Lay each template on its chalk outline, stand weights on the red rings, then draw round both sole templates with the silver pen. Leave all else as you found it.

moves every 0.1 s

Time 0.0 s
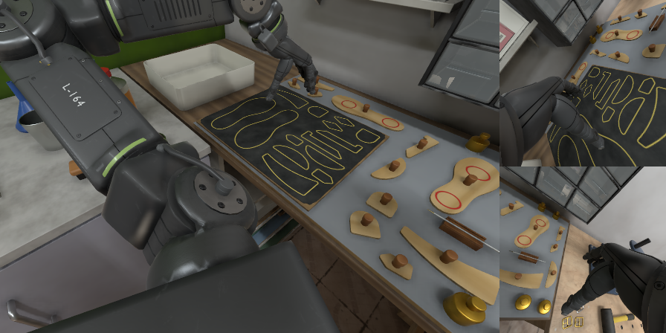C547 R588543264500600500594500533081t513490603i518589604m503590605r489590602l476588586e561490180 L521562362500600500406500467081t513510603i518411604m503410605r489410602l476412586e431526326 E570546

R499499498 L499499499
E490502
E464507
E431514
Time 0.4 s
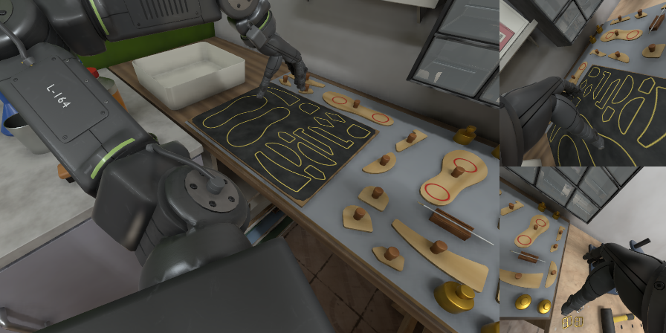C547 R586542270500600500592500540081t513490603i518589604m503590605r489590602l476588586e564489184 L512562363500600500408500460081t513510603i518411604m503410605r489410602l476412586e424526321 E566547

R500500499 L500499498 E405519
E397521
E412518
E443512
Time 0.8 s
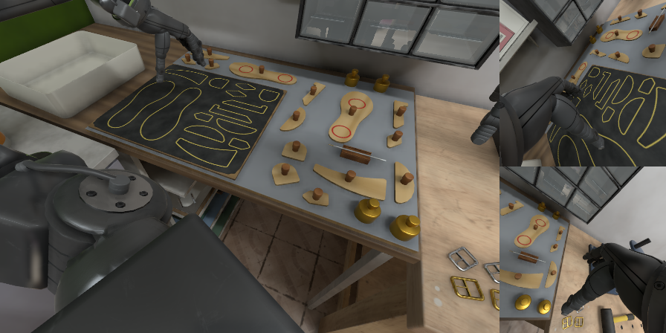C552 R563541301500600500569500572081t513490603i518589604m503590605r489590602l476588586e576488214 L459560359500600500431500428081t513510603i518411604m503410605r489410602l476412586e394524287 E544551

hold
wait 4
R500499498
hold
R500497498 L500497499
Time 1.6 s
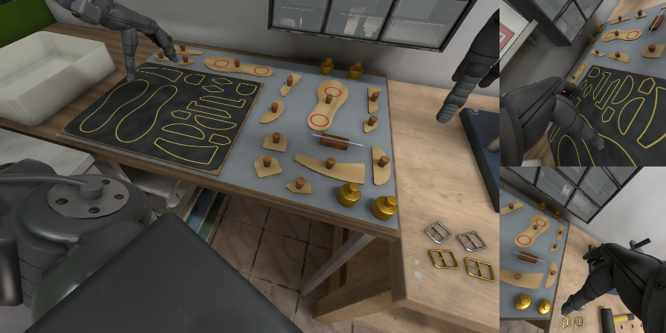C553 R558541305500600500565500576081t513490603i518589604m503590605r489590602l476588586e577487219 L451560356500600500435500424081t513510603i518411604m503410605r489410602l476412586e391524280 E540552

R500493498e500494500 L500493499e500494500
R500488499e500488501 L500488498e500488500
R500483499e500482501 L500482498e500482500
R500478498e500478501 L500478498e500478500
